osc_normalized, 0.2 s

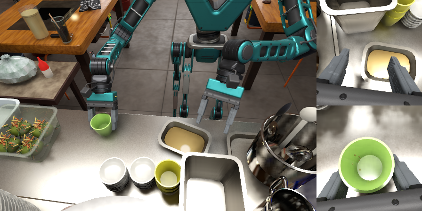R 573 -392 26, 63 3 -78, 5 -100 0, 70. L 600 -25 125, 60 -22 -77, -34 -94 0, 70. Camera 934 -116 591, -64 -12 -76, -13 99 -5

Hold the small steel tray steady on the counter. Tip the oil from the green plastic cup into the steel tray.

[0.000, 0.000, 0.000, 0.000, 0.000, 0.000, -0.99, 0.000, 0.000, 0.000, 0.000, 0.000, 0.000, -0.48]
